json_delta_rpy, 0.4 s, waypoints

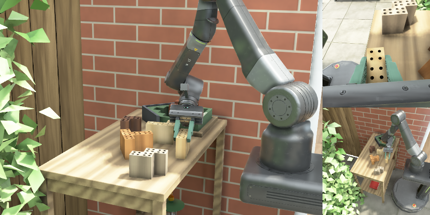R 387 -38 66, -11 81 -57, 99 13 0, 32. Base. Camera 30 1202 525, 32 -91 -27, -94 -33 1

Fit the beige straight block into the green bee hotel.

{"arm": {"position": {"x": 7.6, "y": -19.8, "z": 65.1}, "rotation": {"roll": -0.1, "pitch": 0.1, "yaw": -7.9}, "grip": 0.00}, "base": {"forward": -0.2, "left": 0.0, "turn_left": 0.0}}
